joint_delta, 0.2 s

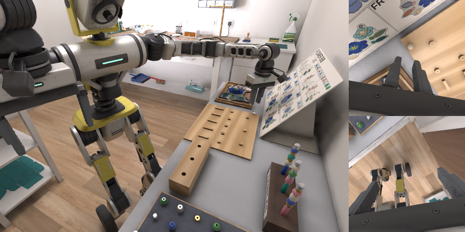R joints -21 131 41 115 -51 85 -135, 352 -247 238, 0 0 -100, 0 -100 0, 110. L joints 65 72 -57 84 -98 98 -17, 438 471 70, 0 0 -100, -44 -90 0, 22. Torso joints 378. Base. Camera 705 -268 457, -61 57 -56, 68 73 0

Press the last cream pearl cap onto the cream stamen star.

L500468494481484496505500
